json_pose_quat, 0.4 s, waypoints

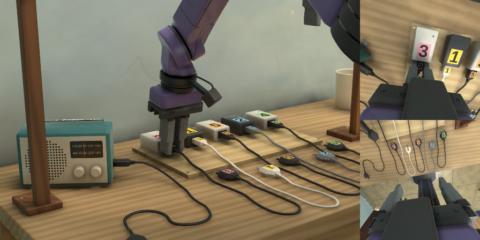R 359 9 292, 0 0 -100, 0 -100 0, 94. L 616 166 31, 18 0 -98, 2 -100 0, 17. Camera -326 769 393, 80 -53 -27, -55 -83 -1
{"right": {"position": [0.359, 0.009, 0.292], "rotation": [0.000, -1.000, 0.001, 0.000], "gripper": 0.094}, "left": {"position": [0.616, 0.166, 0.031], "rotation": [0.001, 0.996, 0.011, 0.089], "gripper": 0.017}}

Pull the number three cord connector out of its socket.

{"left": {"position": [0.605, 0.166, 0.031], "rotation": [0.001, 0.996, 0.011, 0.087], "gripper": 0.000}}
